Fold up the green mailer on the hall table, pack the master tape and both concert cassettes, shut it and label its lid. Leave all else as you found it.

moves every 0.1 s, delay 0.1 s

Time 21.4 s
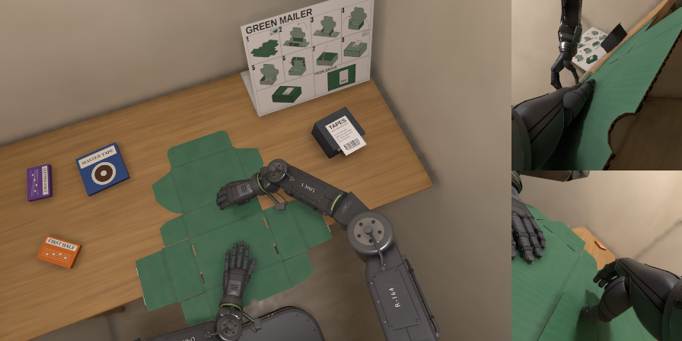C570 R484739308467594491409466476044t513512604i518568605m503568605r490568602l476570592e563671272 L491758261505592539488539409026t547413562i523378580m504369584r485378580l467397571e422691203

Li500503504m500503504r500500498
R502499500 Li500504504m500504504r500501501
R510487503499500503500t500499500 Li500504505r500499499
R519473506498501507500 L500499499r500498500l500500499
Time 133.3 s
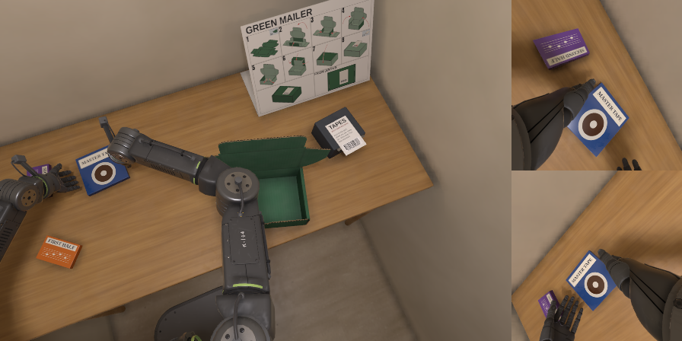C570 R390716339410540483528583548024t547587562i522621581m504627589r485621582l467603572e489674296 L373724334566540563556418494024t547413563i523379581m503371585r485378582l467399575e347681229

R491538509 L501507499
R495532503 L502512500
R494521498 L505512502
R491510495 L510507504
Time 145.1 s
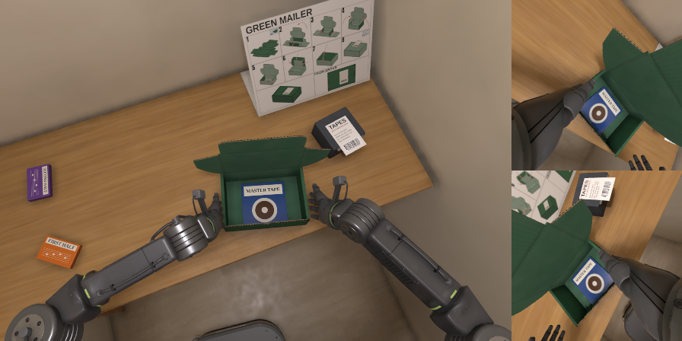C570 R525697300411541519545583534025t547587562i522621581m503629586r485622582l467604571e598657222 L493697297585541535550418474025t547413563i523379581m504371586r485378582l466397572e408662230

R477531523501502500500 L518530529500502500500
R476537524 L519536530
R480543518500502500500 L516542522e538517502
R485546511 L511546513e532519500
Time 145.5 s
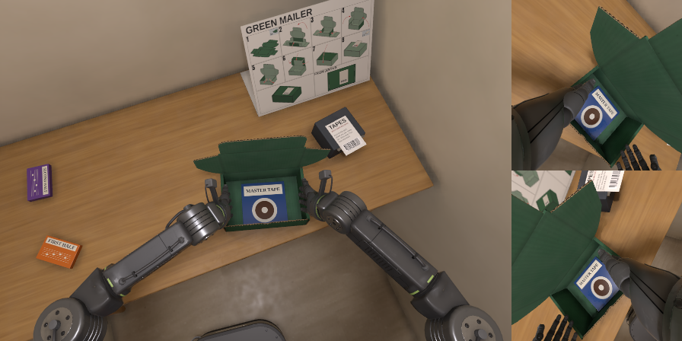C570 R519706307411540520545583534025t547587562i522621581m503629586r485622582l467604571e593662228 L498706305585541532549417473025t547413563i523379581m504371586r485378582l466397572e417665231

R490550504 L507550506501500500500e526522496
R494550501 L504550502e523524495
R497540499 L502541501
R498528499 L501529500
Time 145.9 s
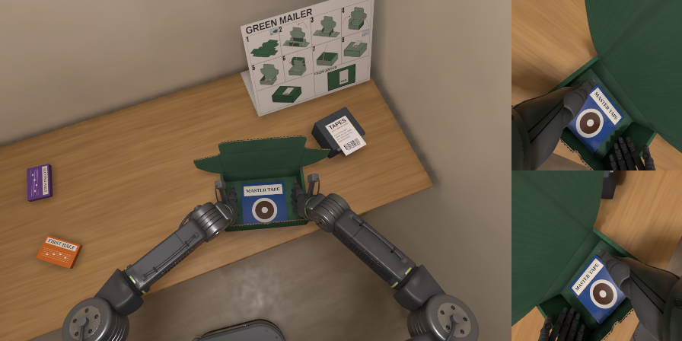C570 R516723309411540520545583534025t547587562i522621581m503629586r485622582l467604571e587669232 L501723308586540532549417472025t547413563i523379581m504371586r485378582l466397572e427673230

R496514498 L503515499
R493506498 L505506498
R491501498 L507501498
R490500499 L509500499
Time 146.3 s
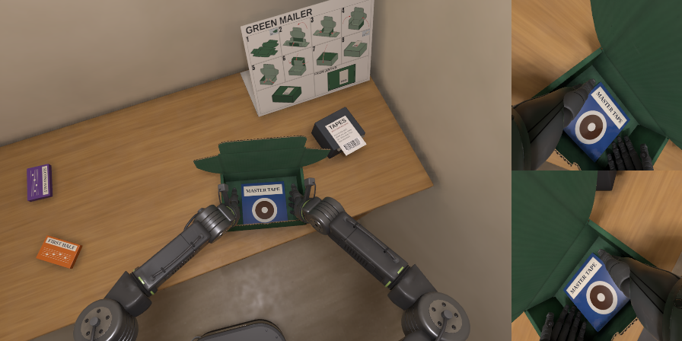C570 R514726309411540521545583534025t547587562i522621581m503629586r485622582l467604571e586671232 L502727308585540533550418472025t547413563i523379581m504371585r485378582l466397572e430675230

R493498500 L507499500
R495498501 L503498501
R497497503 L501498503m499501501r500500499
R498498505500499500500r499500500 L500498505500499499500
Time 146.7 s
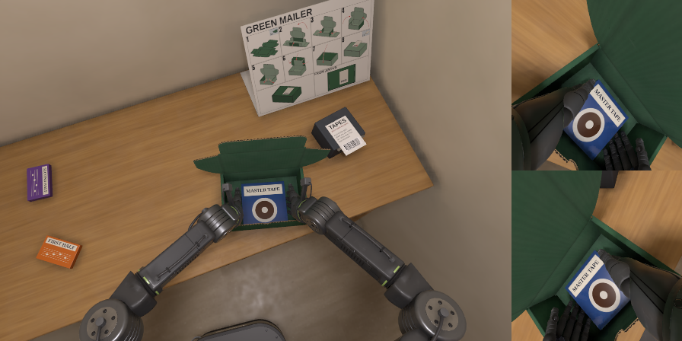C570 R513726310411541521545582534025t547587562i522621581m503629586r485623581l467604571e585672233 L504727309585541532550418473025t547413563i523379581m504371585r485377581l466397572e432675230

R498498507r500499500 L499498506r500501501
R498498507r500499500 L499498506500498499500
R498499505500499500500m501500500r501499501 L499499504
R498501502 L500500501r500502502
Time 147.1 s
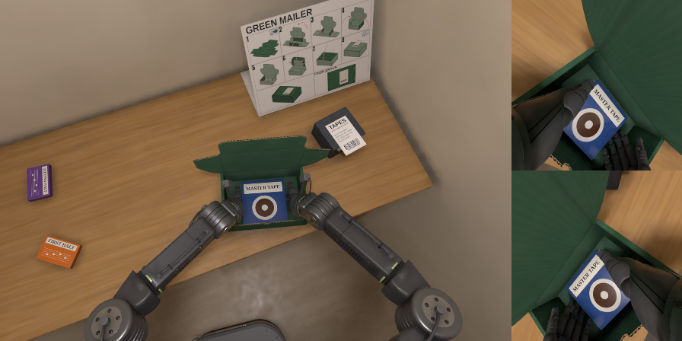C570 R513726312411541520545582534025t547587562i522621581m503629585r485622580l467604571e584672234 L504726311585541533550417473025t547413563i523379581m503371585r485377580l466397572e434675230

R499501500r500500501 L500501499r500502503
Rm500499501r500499502
Rr500498503 Lm500501501
Rr500497503 Lr500503503
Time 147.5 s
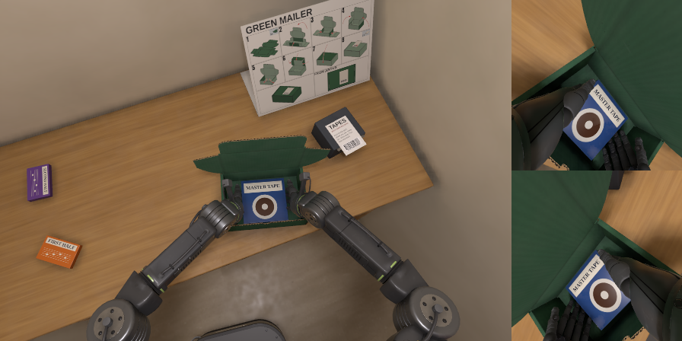C570 R513726312411541519545582534025t547587562i522621581m504629585r485623580l467604571e583672235 L504727311585541534550418474025t547413563i523379581m504371585r485377581l466397572e435675230

Rm500499501r500497503
Rm500499501 Ll500500499
R499499499m500499501 L499500499
R501499499e500497501 L497499499
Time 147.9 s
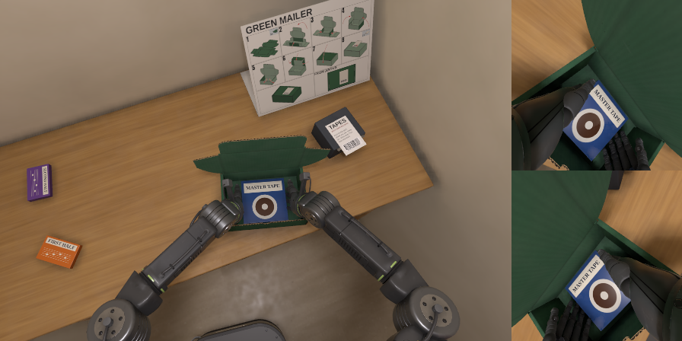C570 R513727312411541519545582534025t547587562i522621581m504629585r485622581l467604571e583672235 L503727312585541534551418474024t547413563i523379581m504371586r485378581l466397572e436674230

R504499500 L494499499m500500501
R506499501 L492500498r500502503l500500501
R508496500 L490497498
R507481497m500501500r500500499 L491481495m500499499r501500500
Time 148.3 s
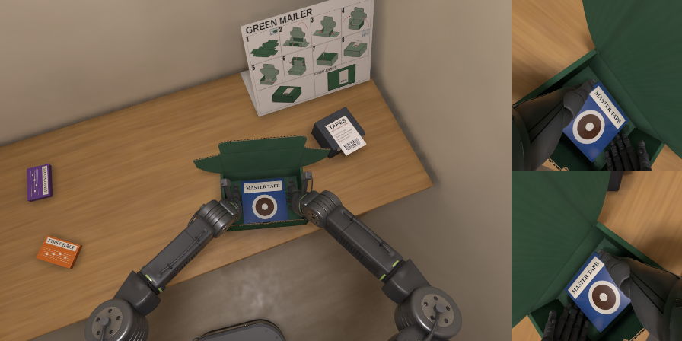C570 R514726313411541519545583534025t547587562i522621581m504628586r485620583l467604571e584671235 L502727312585541534550417474024t547413563i523379581m504373588r485380584l466397572e433675230

R506463494r500501499 L493463493m500499498r500499499
R506449490 L493449489r500499498e471476507
R508444486 L491444485l500500499
R513446479 L488446477m500501500r500498498
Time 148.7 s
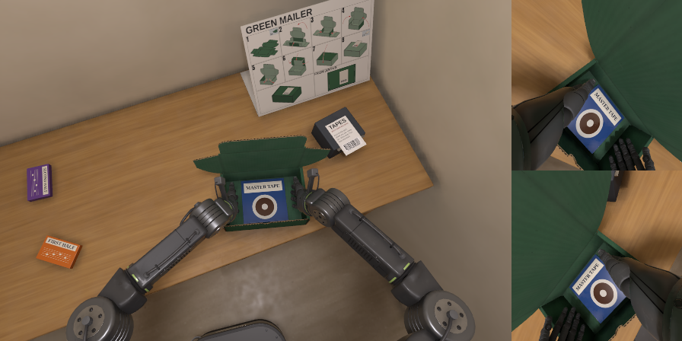C570 R517714311411541520545582534025t547587562i522621581m504629586r485621582l467604571e588666232 L499714309585540535550417474023t547413563i523379581m504374589r485380584l466397572e425669231

R518450473 L484451469m500501500r500498497
R522455467 L481455462m500497496
R523460465 L481460460500501500500l500500501
R518472473 L486470470l500500501
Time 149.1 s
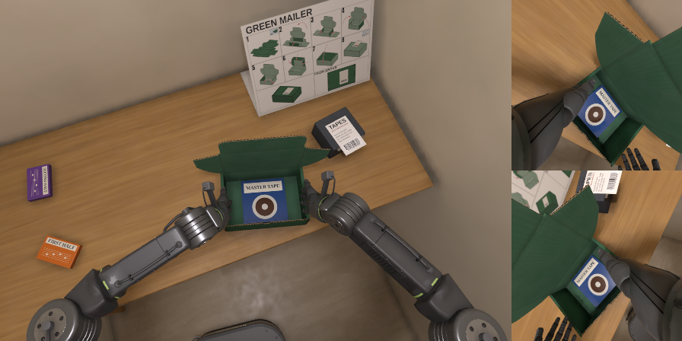C570 R523699302411541520545582534025t547587562i522621581m504629586r485621582l467604571e596659224 L494700300585540535550417474023t547413563i523379581m504375590r486380584l466397571e411663230

R510484483 L492483482
hold
hold
Ll500500499
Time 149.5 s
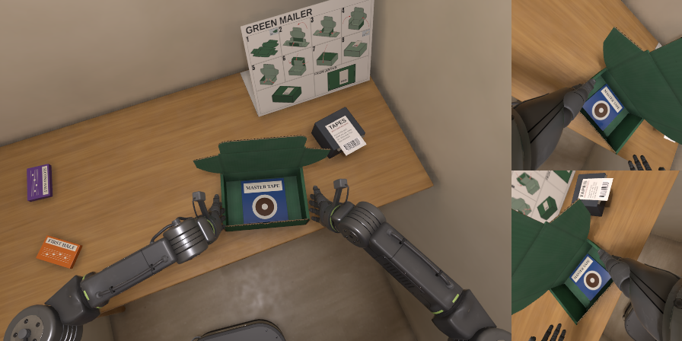C570 R526696298411541520545583534025t547587562i522621581m504629586r485621582l467604571e599657220 L493696295585540534550417474023t547413563i523379581m504374590r486380585l466397572e407662229

hold
Lr500499499
L499499498t509507503i499504504m500499498
Lt519528517i497513513m499506505r501504504l501501502
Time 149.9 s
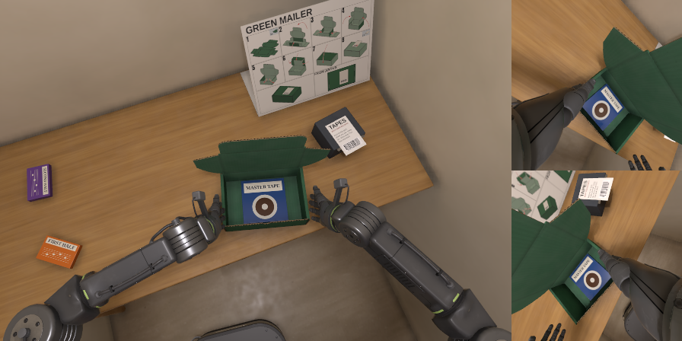C570 R526695298411541519545583534025t547587562i522621581m504629586r485621582l467604571e599656220 L492696295585540534550417473024t548414563i522380582m504374590r485380584l466397571e407662229

Lt512553532i496522518m499518512r502512510l503502504
Lt483572538i496522516m500530513r503523515l507511512
Lt451573525i498515509m500528508r503524513l508512512
L499499498t457549511i499512506l507512510
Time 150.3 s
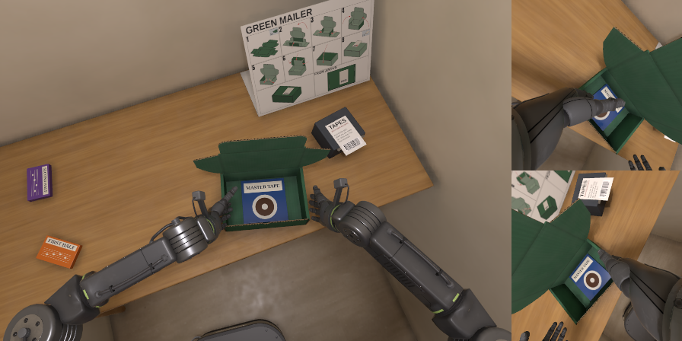C570 R526696298411541519545583534025t547587562i522621581m504629586r485621582l467604571e599656220 L492696295585540534550417474059t553473600i518402600m503399604r488397597l471403579e407662229

Lt471526499i500507503r501509503
hold
Ri500499501m500501498 Lt494504499
Rt508493504i499495505m500499500 Lm500501500l501500500
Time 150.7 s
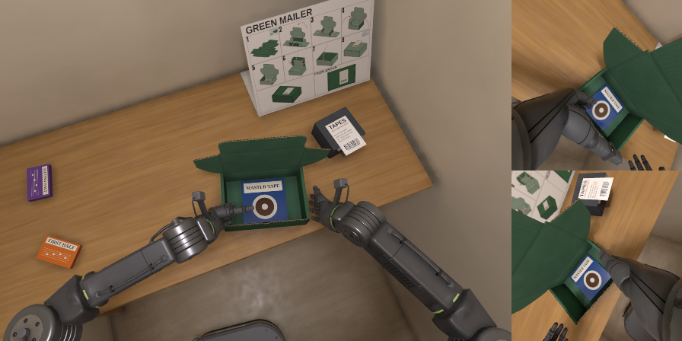C570 R526696298411541519545583534025t547587562i522621581m504629586r485621582l467604571e599656220 L492696295585540534550417474080t515510604i518411604m503410605r489410602l476413586e407662229

Rt519472518i498487513m500492507r501496505l500499502 Ll500501501
Rt512447532i497480516m499477515r502487512l502495506 Ll500501501
Rt483428538i497480513m499471514r503481515l506490511 Ll500499500
Rt451427525i498483509m500472509r503479513l508488511
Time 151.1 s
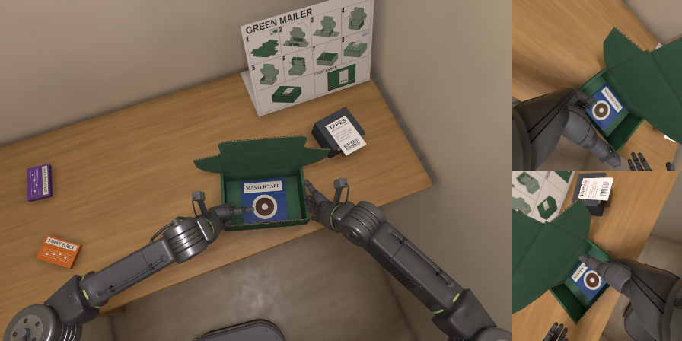C570 R526696298411541519545583534043t564552586i520604597m503612600r487613591l468601575e599656220 L492696295585540534550417474080t513511603i518411604m503410605r489410602l476413586e407662229

Rt457452511i499489505r502485508l506492507
Rt471474499m500492501r501489504
Rr501492502l502496503
Rt494496498
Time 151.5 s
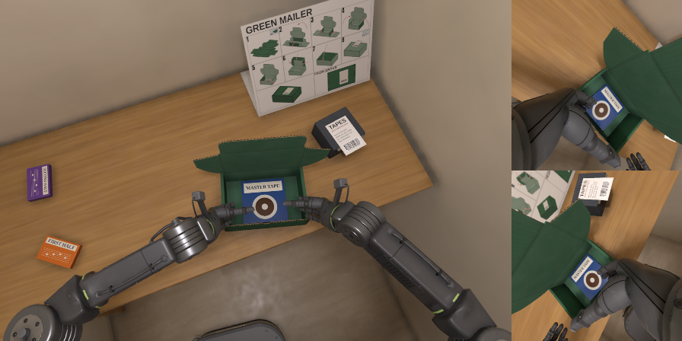C570 R526696298411541519545583534081t517492604i518590604m503590605r489593601l475590584e599656220 L492696295585540534550417474080t513511603i518411604m503410605r489410602l477413586e407662229

hold
hold
hold
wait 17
R499479500512491494500 L498502493509512507500e495496499
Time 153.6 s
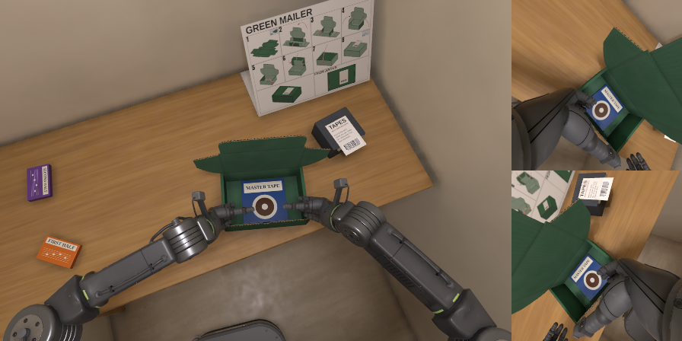C570 R526696298411541519545583534081t513490603i518589604m503590605r490590602l477588586e599656220 L492696295585540534550417474080t513511603i518411604m503410605r489410602l477413586e407662229

R498459500524481488500 L497504488517524514500e489493497
R495442500534473483500 L496507483525534520500e485490496
R487439499536470481500 L495507480527538523500
R473448500535467480500 L496507479529539524500
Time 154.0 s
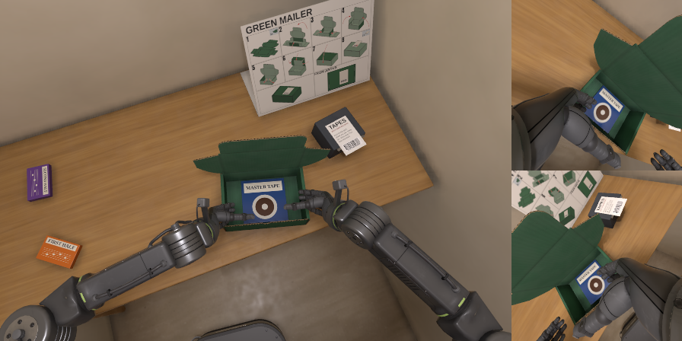C570 R525687298412546514545570555081t513490603i518589604m503590605r490590602l477588586e600654219 L492697293586546524552428453080t513511603i518411604m503410605r489410602l477413586e404660229

R458461501533465479500 L496508479529538525500
R444478501529462478500e475503536 L497508479529538526500
R436491501527461476500e468503542 L497508478529537527500
R432499500525461475500e461504545 L498508477530536528500e494484499
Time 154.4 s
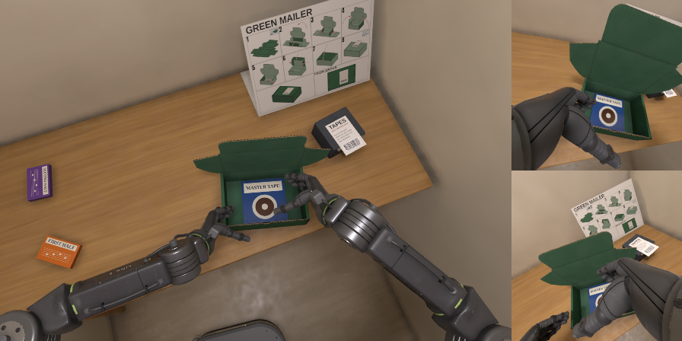C570 R515673298422562502530534589081t513490603i518589604m503590605r490590602l477588586e597654225 L491700286577564507539462416080t513511603i518411604m503410605r489410602l477413586e399657227

R431504499525461474500e456504545 L498508476530535528500e494484499
R431506498525462474500 L498508475530534529500e496485499
R432509498526463473500 L498509474530533530500e498484500
R435516498525463471500 L499509474531532530500e500485501
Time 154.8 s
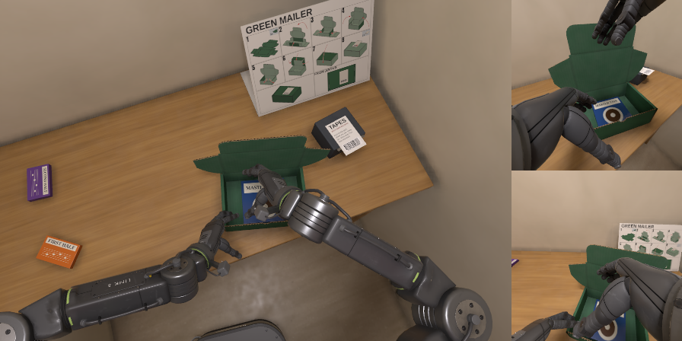C570 R492675299447585493489502599081t513490603i518589604m503590605r490590602l477588586e580654242 L489704278553585506503505400080t513511603i518411604m503410605r489410602l477413586e397651227

R440526497524464470500 L499510473531531531500
R453539497522465467500 L499510473531530532500
R466551497520466465500 L499510472531529534500
R480559497519467463500e463504515 L499512471530528535500e516484507
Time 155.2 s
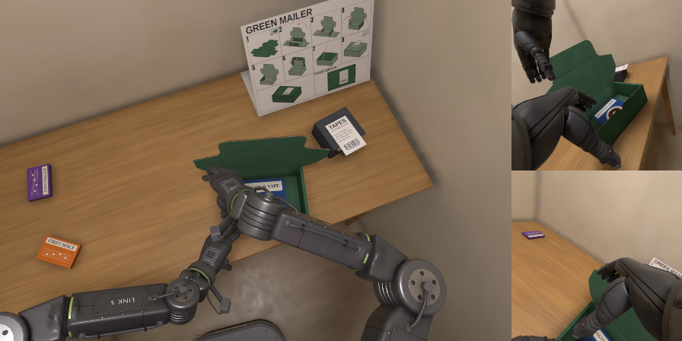C570 R477682299475597500454488588081t513490603i518589604m503589605r490590602l477588586e568655250 L488707272530593521469530410080t513511603i518411604m503410605r489410602l477413586e398648227

R489560496517469464500e469505511 L499512471530527536500e520484508
R495544496512477474500e478503507 L499513470529525537500e518497507
R498525497507487485500 L498514470529524538500e511516505
R499509498 L498515470528522540500e509532503
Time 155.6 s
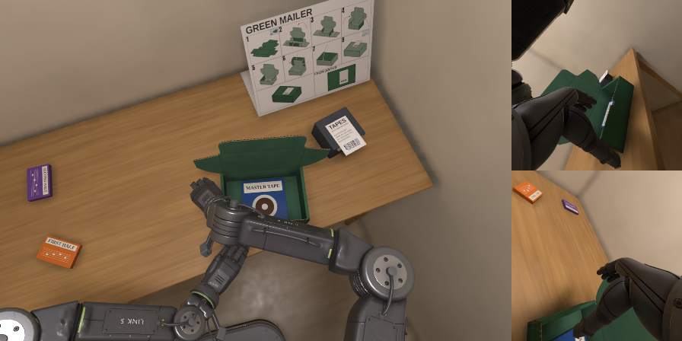C570 R473701299513598517423499564081t513490603i518589604m503589605r490590602l477588586e557656254 L487712263501586550428536441080t513511603i518411604m503410605r489410602l477413586e404645229

L497514471526520539500e506537501
L498510479519514529500e506530500
L498506487511508517500
hold
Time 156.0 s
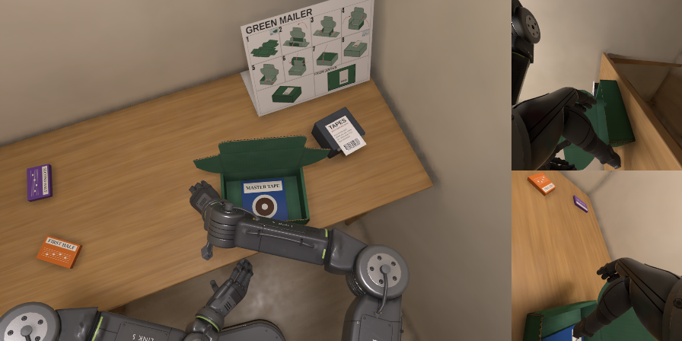C570 R473703299515597519421500562081t513490603i518589604m503589605r490590602l477588586e557657254 L486715256485568571409518463080t513511603i518411604m503410605r489410602l477413586e405654230

hold
hold
L500499499
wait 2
R500500499
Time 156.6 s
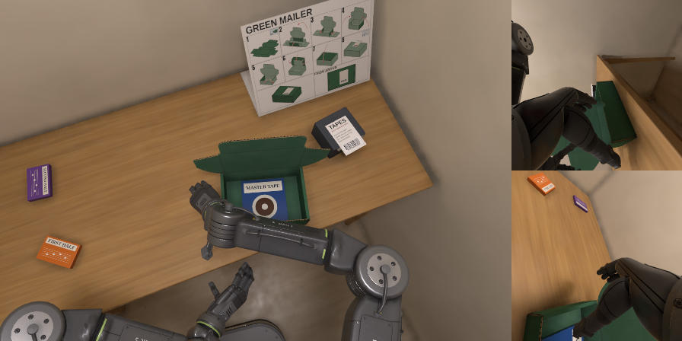C570 R473703299515597519421500562081t513490603i518589604m503589605r490590602l477588586e557657254 L485715255483565574407514467080t513511603i518411604m503410605r489410602l477413586e405655230

L501500500
R501500500
hold
R500500499
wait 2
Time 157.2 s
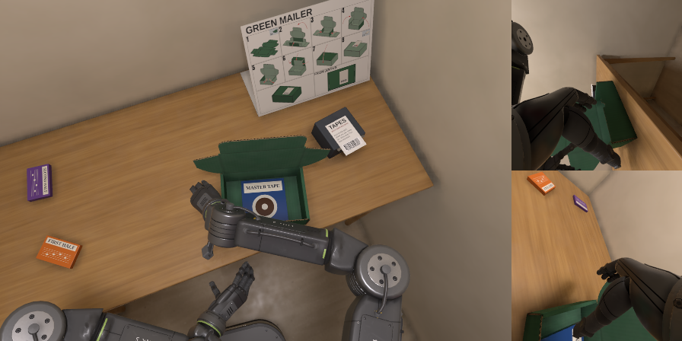C570 R473703299515597519421500562081t513490603i518589604m503589605r490590602l477588586e557657254 L486716255483565574407514467080t513511603i518411604m503410605r489410602l477413586e406655230

hold
hold
R500499499
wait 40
L520498507497501501500e510507503
L540496515493502501500e525507507
L558495523490503501500e541503511
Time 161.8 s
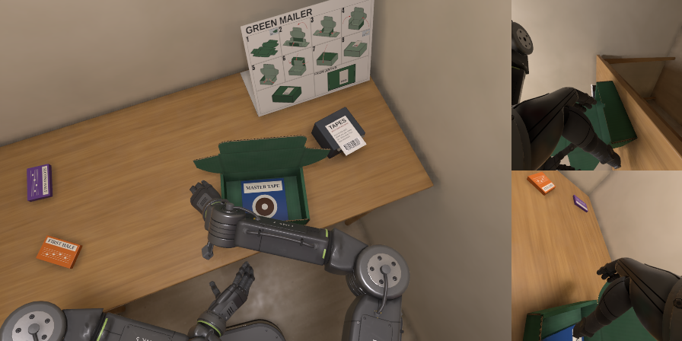C570 R473703299515597519421500562081t513490603i518589604m503589605r490590602l477588586e557657254 L488715256483566574407513467080t513511603i518411604m503410605r489410602l477413586e409657231

L565494526489504500500e549498511
L568493526489504500500e550509507
L564493524490504500500e546518503
L547494517e533520500
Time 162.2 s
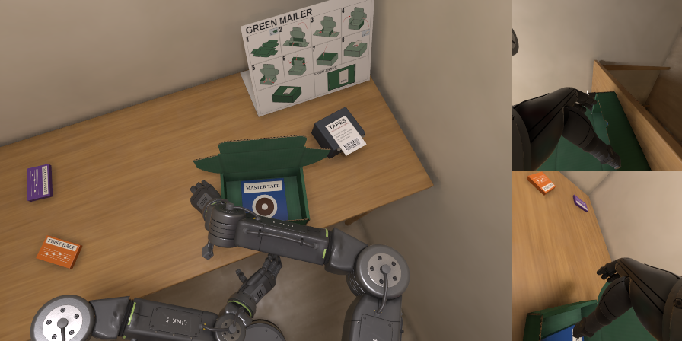C570 R473703299515597519421500562081t513490603i518589604m503589605r490590602l477588586e557657254 L508714264484573566405508469080t513511603i518411604m503410605r489410602l477413586e424659233

L526496509496502499500
hold
hold
hold
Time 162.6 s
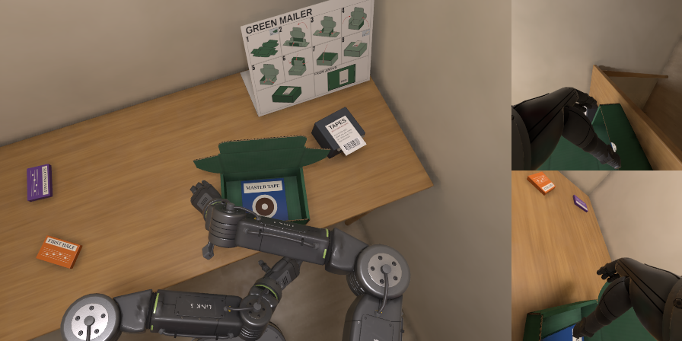C570 R473703299515597519421500562081t513490603i518589604m503589605r490590602l477588586e557657254 L517714268485577562405506470080t513511603i518411604m503410605r489410602l477413586e429662233

hold
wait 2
B500500501
B502500506
B505499514
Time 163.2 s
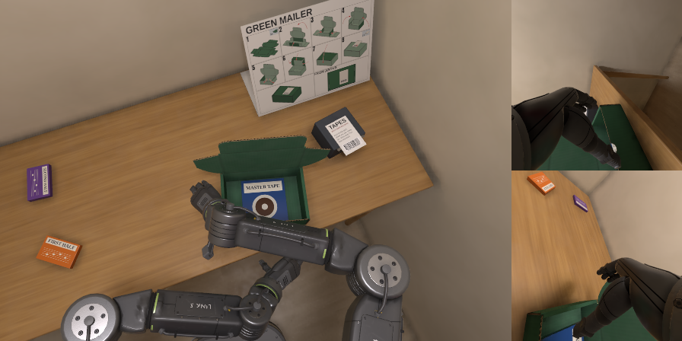C570 R473703299515597519421500562081t513490603i518589604m503589605r490590602l477588586e556657255 L517714268486577562405506470080t513511603i518411604m503410605r489410602l477413586e428662233

B510499525
B513499535
B517499545
B520498554
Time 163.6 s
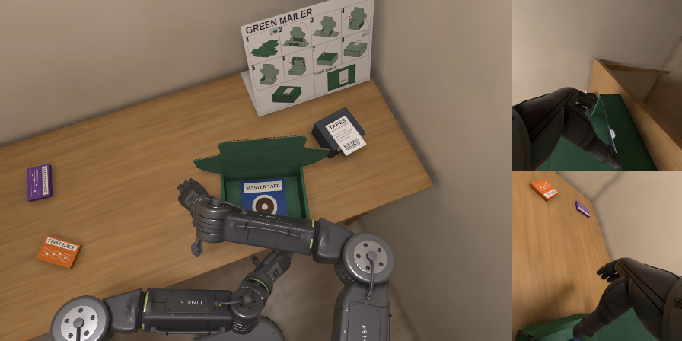C570 R463703301513597520418500557081t513490603i518589604m503589605r490590602l477588586e549657262 L510714273482577561407506464080t513511603i518411604m503410605r489410602l477413586e423662233

B523498562
B525498568
B528499574
B530499579
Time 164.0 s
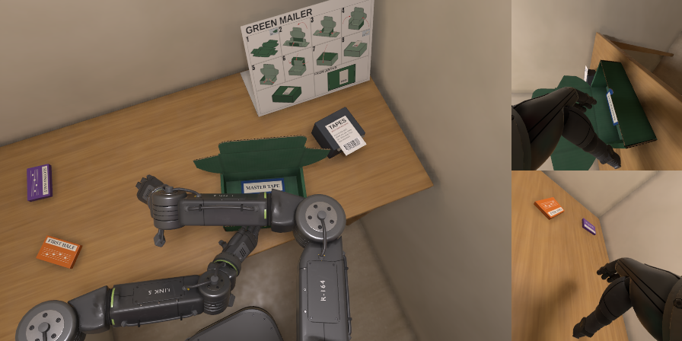C570 R433703304509597522408500539081t513490603i518589604m503589605r490590602l477588586e521657285 L483714285470577557416506447080t513511603i518411604m503410605r489410602l477413586e404662228

B531499582
B531498584
B531498585
B531499585
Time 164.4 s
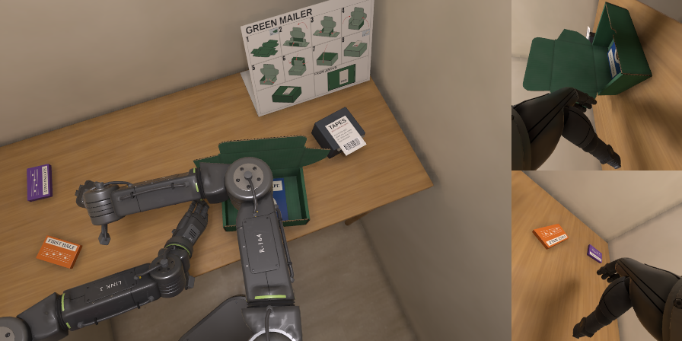C570 R395703300504597524401500517081t513490603i518589604m503589605r490590602l477588586e485657302 L449714294458577548431506428080t513511603i518411604m503410605r489410602l477413586e385662219

B531499583
B530498580
B528498575
B526499570
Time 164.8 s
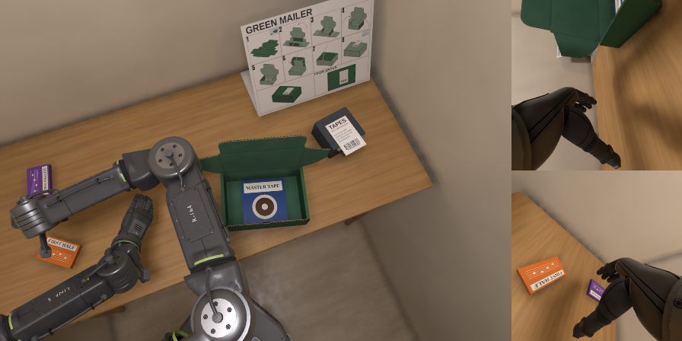C570 R360703287499597524400500493081t513490603i518589604m503589605r490590602l477588586e448657310 L414714293448577537449507414080t513511603i518411604m503410605r489410602l477413586e370662206

B524499563
B521498556
B517498547
B514499538
